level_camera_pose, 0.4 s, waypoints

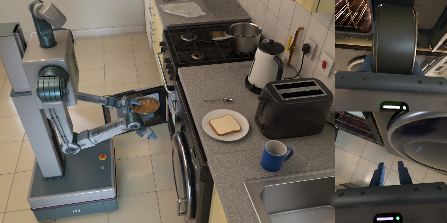R -92 1270 1288, 45 83 33, 59 1 -81, 28. L -193 1362 1646, 96 0 -26, 0 -100 0, 58. Camera 1861, 0 65 76, 100 1 0
R477818572545583533559501419028 L452840661596500474500400500058

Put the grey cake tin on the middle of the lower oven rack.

R477845572 L452867661596498474498400501048
